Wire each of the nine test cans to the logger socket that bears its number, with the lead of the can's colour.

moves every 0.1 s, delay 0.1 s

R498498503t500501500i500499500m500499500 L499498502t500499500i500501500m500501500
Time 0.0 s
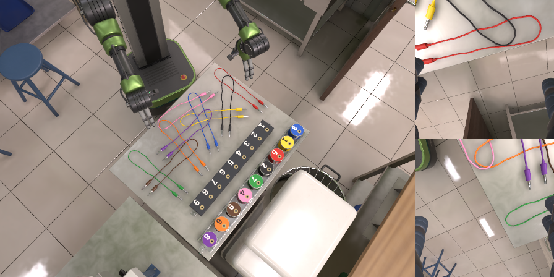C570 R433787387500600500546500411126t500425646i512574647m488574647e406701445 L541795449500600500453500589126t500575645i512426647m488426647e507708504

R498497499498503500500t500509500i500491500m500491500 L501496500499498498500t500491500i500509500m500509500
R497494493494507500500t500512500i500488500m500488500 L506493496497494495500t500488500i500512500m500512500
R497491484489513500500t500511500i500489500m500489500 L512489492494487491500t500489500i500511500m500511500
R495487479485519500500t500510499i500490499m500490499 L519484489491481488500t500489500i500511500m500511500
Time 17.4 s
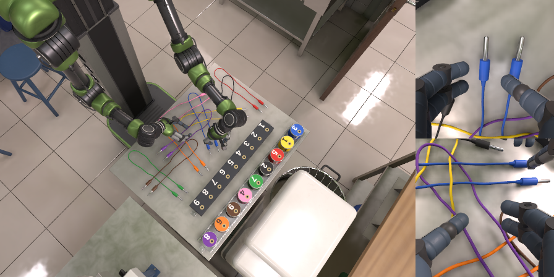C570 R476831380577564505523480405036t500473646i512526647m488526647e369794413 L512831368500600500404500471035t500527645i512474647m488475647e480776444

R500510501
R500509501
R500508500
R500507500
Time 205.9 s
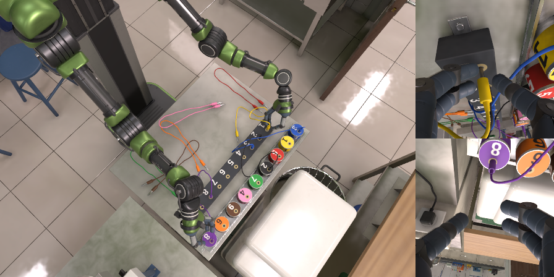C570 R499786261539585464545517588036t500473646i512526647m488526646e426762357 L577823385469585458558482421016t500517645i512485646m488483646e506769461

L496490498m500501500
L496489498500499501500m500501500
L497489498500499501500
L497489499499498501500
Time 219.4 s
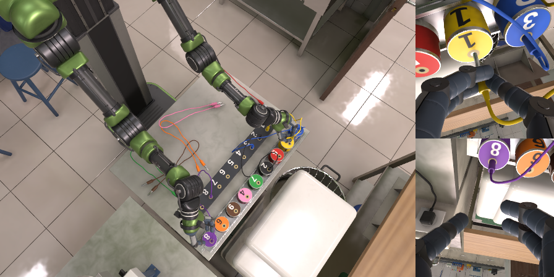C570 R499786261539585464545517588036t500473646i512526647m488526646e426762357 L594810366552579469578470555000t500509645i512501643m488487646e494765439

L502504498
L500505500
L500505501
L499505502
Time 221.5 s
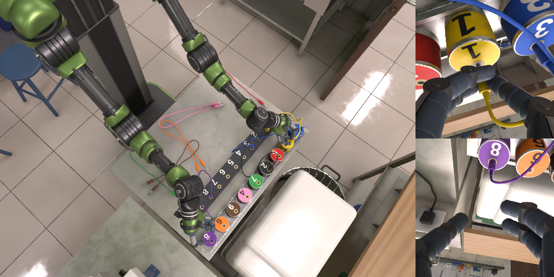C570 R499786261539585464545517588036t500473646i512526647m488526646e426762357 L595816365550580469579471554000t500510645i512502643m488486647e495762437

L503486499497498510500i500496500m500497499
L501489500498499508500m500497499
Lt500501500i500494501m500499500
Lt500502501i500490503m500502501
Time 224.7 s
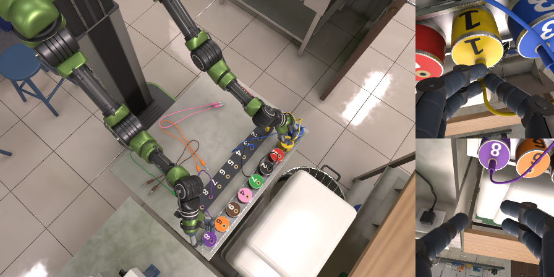C570 R499787261539585464545517588036t500473646i512526647m488526646e426762357 L596815364542585467581482556000t500508645i512494646m488492647e500757436

Lt500494497i500504499m500507497
Lt500494497i500503499
Lt500493497i500504499m500509497
Lt500492496m500509496
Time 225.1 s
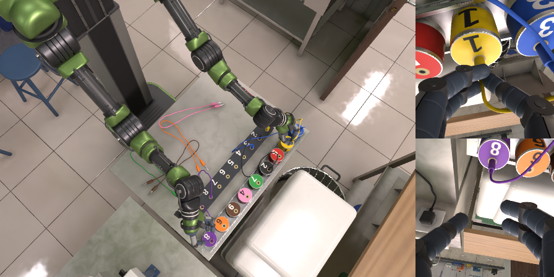C570 R499786261539585464545517588036t500473646i512526647m488526646e426762357 L596814364541585467581482556000t500506645i512497645m488491648e500757436

Li500504498m500510496
Lt500491496i500505498m500511495
L498498501t500494497i500502499m500508496
L498499501t500505500i500492501m500498498
L498500501t500517501i500480502m500487499
Lt500521501i500477502m500483499
L498497502i500475502m500483500
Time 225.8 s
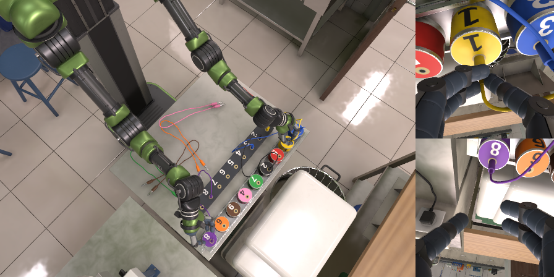C570 R499786261539585464545517588036t500473646i512526647m488526646e426762357 L596814364542585467581482556001t500510645i512495644m488489646e499757436

L497493503i500485500m500491500
L495482506t500503500i500495500
L491469508499499501500
L486459515495493504500i500502500
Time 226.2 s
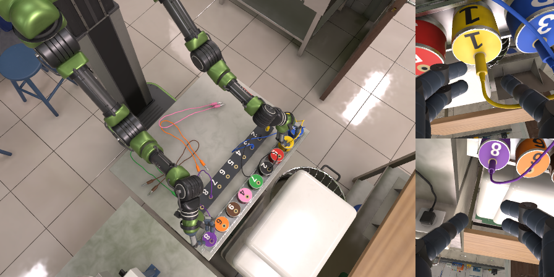C570 R499786261539585464545517588036t500473646i512526647m488526646e426762357 L595812364542585467581482556037t500527646i512472646m488474646e499759437

L480455523489485509500
L476463532482475515500
L473477539476468521500
L471492543473463524500
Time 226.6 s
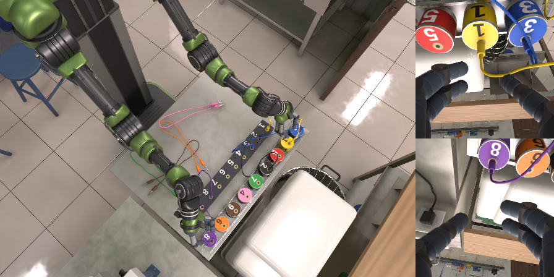C570 R499786261539585464545517588036t500473646i512526647m488526646e426762357 L590798371540584463573495568036t500527646i512473646m488474646e495765441

L470501545471461525500
L469505546471461526500
L469507546471461525500
L468509546470461525500
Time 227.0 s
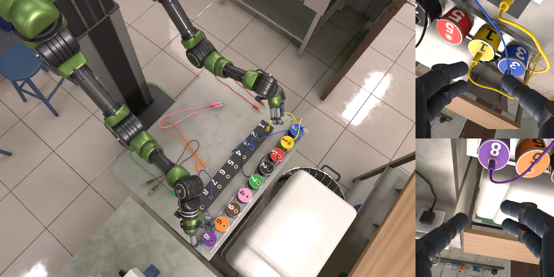C570 R499786261539585464545517588036t500473646i512526647m488526646e426762357 L580797385535581452533537587036t500527646i512474646m488474646e493773451

L468511545469461524500
L469513545469461524500
L470516543469461524500
L471521542470461525500
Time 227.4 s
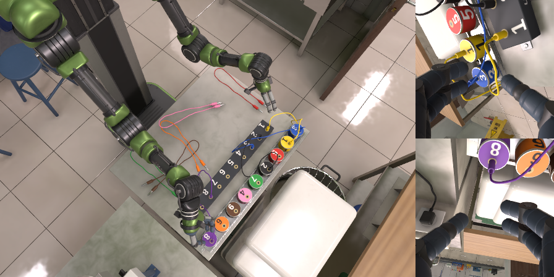C570 R499786261539585464545517588036t500473646i512526647m488526646e426762357 L570800400538571441481569570036t500527646i512474646m488474646e486783465

L471526540471462527500
L472529538472462528500
L473532536472462528500
L476535533471462527500
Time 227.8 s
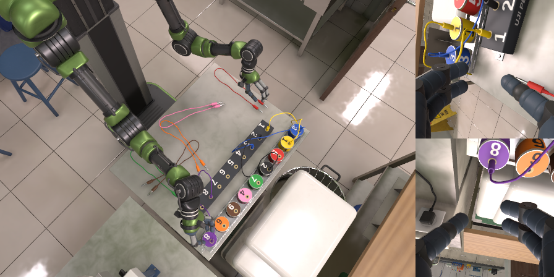C570 R499786261539585464545517588036t500473646i512526647m488526646e426762357 L562806412545563437441574532036t500527646i512474646m488474646e473791479

L479539529471462526500
L486541521474466523500
L497542509479473518500
L505537500486481512500
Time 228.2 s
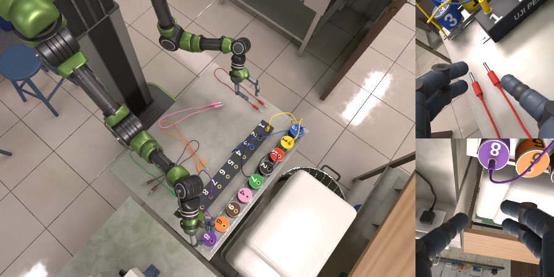C570 R499786261539585464545517588036t500473646i512526647m488526646e426762357 L554819423554558439418552477036t500527646i512474646m488474646e457794488

L508528495492489507500
L506516496496494503500
L503507497
hold
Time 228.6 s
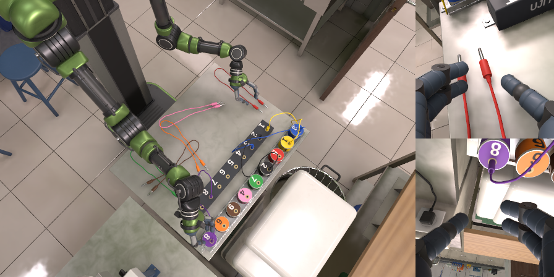C570 R499786261539585464545517588036t500473646i512526647m488526646e426762357 L556831423558557442419534452036t500527646i512474646m488474646e455794489

hold
hold
hold
hold
hold
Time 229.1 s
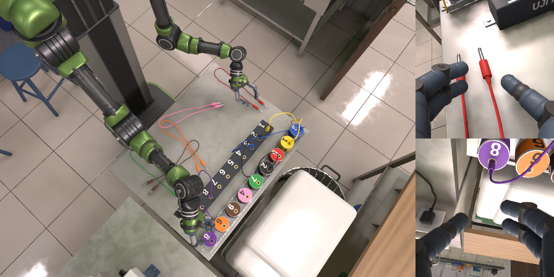C570 R499786261539585464545517588036t500473646i512526647m488526646e426762357 L556832422559556442420534451036t500527646i512474646m488474646e455794489

hold
L499499500
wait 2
L505506494500497501500t500495500i500505500m500505500
L510512488501495501500
L513516486501495501500t500495500
L512516488t500495500i500505500m500505500
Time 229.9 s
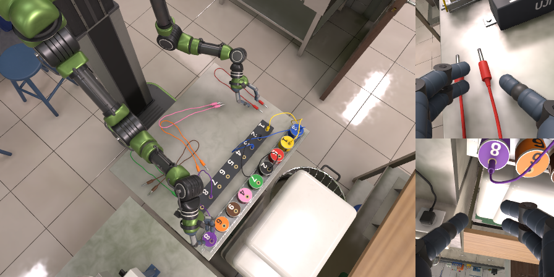C570 R499786261539585464545517588036t500473646i512526647m488526646e426762357 L558834420560557444421533449030t500524646i512477646m488477646e456794488

L508511493t500495500i500505500m500505500
L503508497t500495500
Lt500497501i500505500m500505500
Lt500498501i500505500m500505500
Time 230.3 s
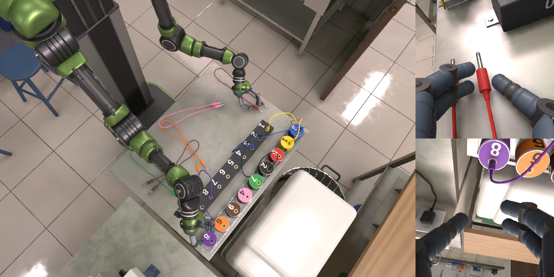C570 R499786261539585464545517588036t500473646i512526647m488526646e426762357 L561837417561557445422533447018t500517645i512481646m488481646e460794487

Lt500498501i500505500m500505500
Lt500498501i500505500m500505500
Lt500503501i500505500m500502500
Lt500503501i500505500m500499500
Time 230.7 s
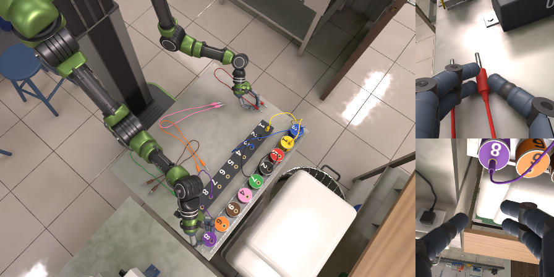C570 R499786261539585464545517588036t500473646i512526647m488526646e426762357 L561837417561557445422533447008t500511645i512487647m488486647e460794487

Li500505500m500499500
L499503502i500505500
Li500505500
Lt500494497i500506497m500507497
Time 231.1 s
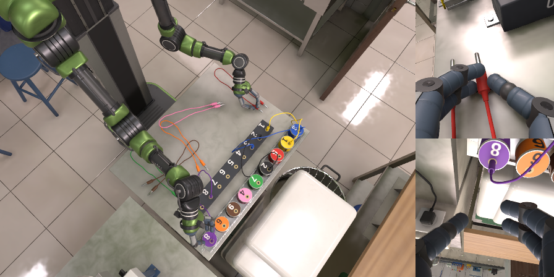C570 R499786261539585464545517588036t500473646i512526647m488526646e426762357 L561837417561557445422533447005t500511644i512492647m488485647e460794487

Lt500485493i500511494m500514495
Lt500478488i500515491m500520491
Lt500482490
Lt500484491m500521491
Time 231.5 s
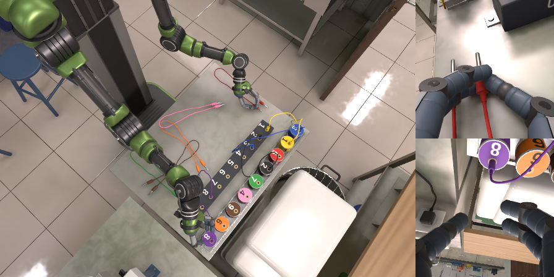C570 R499786261539585464545517588036t500473646i512526647m488526646e426762357 L561837417561557445422533447000t500508643i512499644m488485646e460794487

Lm500522491
Lt500485493
L497501503501501501500
L494499505502502500500
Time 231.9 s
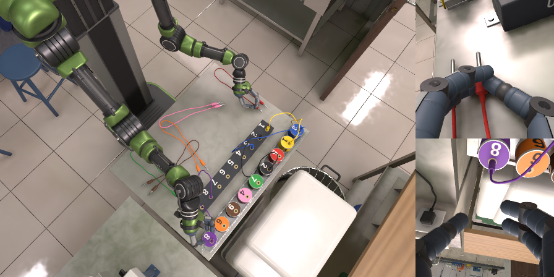C570 R499786261539585464545517588036t500473646i512526647m488526646e426762357 L561837417561557446422534447000t500506642i512501643m488485646e460794487

L489493510505505498500
L482484515508510495500t500485492m500523489
L478471515514516490500t500487494i500508496m500521491
L475459510520523486500t500492497i500504498m500516493
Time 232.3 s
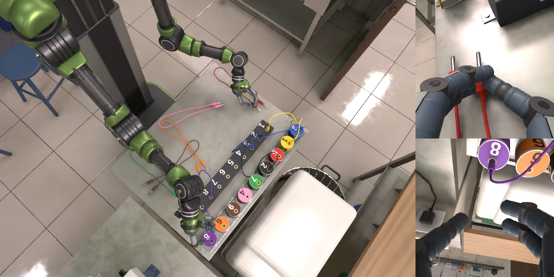C570 R499786261539585464545517588036t500473646i512526647m488526646e426762357 L558835419560558445420538453000t500506642i512501643m488485647e457794488

L478449498525529482500
L483442485528532479500t500489495i500506497m500518492
L487441471528533476500t500486493i500508496m500520491
L489444460528533473500t500484492i500509495m500522490
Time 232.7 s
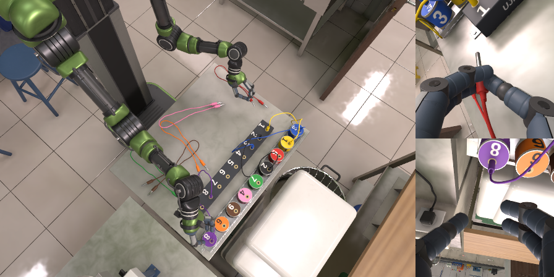C570 R499786261539585464545517588036t500473646i512526647m488526646e426762357 L551820420554562443421561491000t500507643i512500643m488486647e457794487

L487453451527533472500t500483491i500510494m500523489
L485463443526533471500t500488495i500506497m500519492
L484472437526533472500t500495498i500502499m500515494
L484477434528533474500t500497499i500501500m500513495
